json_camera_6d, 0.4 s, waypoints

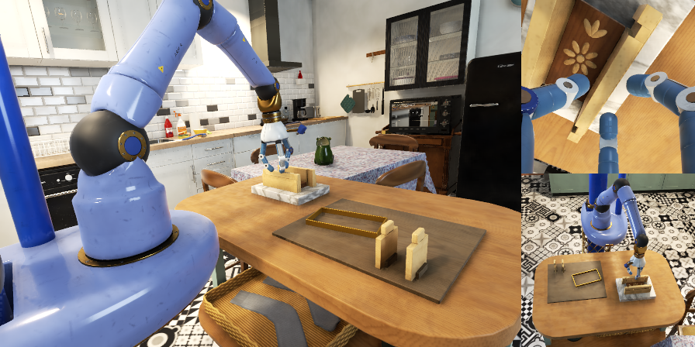R 61 -22 905, 16 94 29, -75 31 -59, 37, tips 0 -27 147, 23 13 146, -23 14 147. Base. Camera 299, -8 -97 -23
{"arm": {"position": [0.061, -0.022, 0.905], "rotation": [0.646, 0.119, -0.754, -0.746, 0.310, -0.590], "gripper": 0.037, "thumb": [0.000, -0.027, 0.147], "index": [0.023, 0.013, 0.146], "middle": [-0.023, 0.014, 0.147]}, "base": [0.000, 0.000, 0.000]}

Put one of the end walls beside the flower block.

{"arm": {"position": [0.120, -0.010, 0.758], "rotation": [0.248, 0.193, -0.949, -0.957, 0.201, -0.209], "gripper": 0.037, "thumb": [0.000, -0.028, 0.148], "index": [0.023, 0.014, 0.146], "middle": [-0.022, 0.014, 0.146]}, "base": [0.000, 0.000, 0.000]}
